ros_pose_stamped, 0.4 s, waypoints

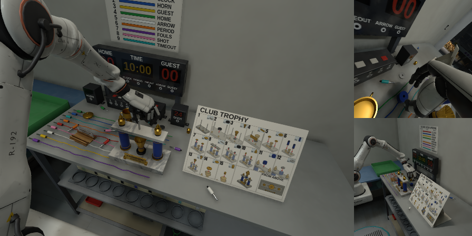R 680 50 92, 0 0 -100, 35 -94 0, 51, tips 21 31 176, 34 103 178, 9 103 178, -14 57 93, -30 55 84. Base. Camera 92 -240 634, 77 16 -62, 26 -96 8
pose: {position: {x: 0.6804, y: 0.0503, z: 0.0920}, orientation: {x: -0.984, y: -0.180, z: 0.002, w: 0.000}}
gripper: {position: 0.0507}
thumb: {thumb_x: 0.0211, thumb_y: 0.0307, thumb_z: 0.1764}
index: {index_x: 0.0340, index_y: 0.1027, index_z: 0.1781}
middle: {middle_x: 0.0085, middle_y: 0.1029, middle_z: 0.1779}
ring: {ring_x: -0.0144, ring_y: 0.0575, ring_z: 0.0933}
little: {little_x: -0.0302, little_y: 0.0554, little_z: 0.0842}
base: {forward: 0.0000, left: 0.0000, turn_left: 0.000}

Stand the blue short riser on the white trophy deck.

pose: {position: {x: 0.6801, y: 0.0496, z: 0.0230}, orientation: {x: -0.985, y: -0.175, z: 0.003, w: 0.000}}
gripper: {position: 0.0505}
thumb: {thumb_x: 0.0208, thumb_y: 0.0306, thumb_z: 0.1770}
index: {index_x: 0.0340, index_y: 0.1022, index_z: 0.1785}
middle: {middle_x: 0.0085, middle_y: 0.1029, middle_z: 0.1778}
ring: {ring_x: -0.0145, ring_y: 0.0575, ring_z: 0.0931}
little: {little_x: -0.0297, little_y: 0.0555, little_z: 0.0842}
base: {forward: 0.0001, left: 0.0000, turn_left: 0.000}
